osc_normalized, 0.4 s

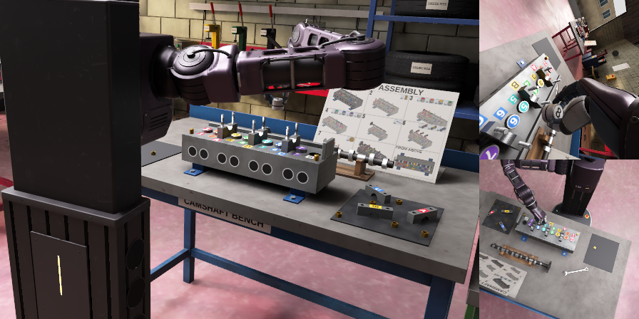R 424 -225 232, 33 -8 -94, 24 97 0, 24, tips 13 20 104, 21 56 105, 5 58 105, -9 36 47, -18 35 42. Base. Camera -731 -566 445, 89 34 -31, 37 -93 5

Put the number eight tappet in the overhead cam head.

[-0.043, -0.261, -0.100, 0.005, -0.007, -0.728, 0.76, 0.000, 0.000, 0.000, 0.000, 0.000, 0.000, 0.000, 0.000, 0.000, 0.000, 0.000, 0.000, 0.000, 0.000, 0.000, 0.000, 0.000, 0.000]
